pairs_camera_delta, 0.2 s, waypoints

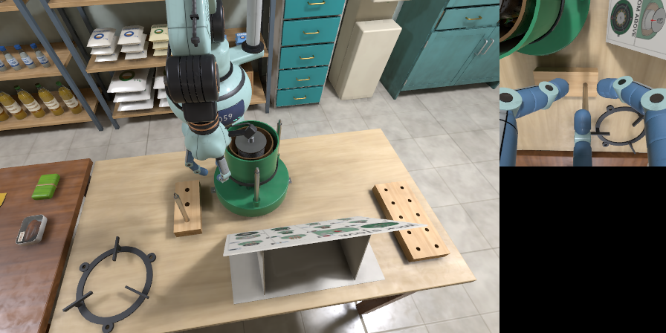R -85 7 622, 2 59 81, -36 76 -54, 32, tips 0 -24 146, 21 12 146, -20 12 146. Base. Camera 766, -1 -61 -80

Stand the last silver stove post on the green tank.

position x=-32 y=+11 z=+5 rotation rx=-0.6 ry=-5.9 rz=-7.1 grip=+1 thumb thumb_x=+0 thumb_y=+0 thumb_z=+0 index index_x=-1 index_y=+0 index_z=+0 middle middle_x=-1 middle_y=+0 middle_z=+0
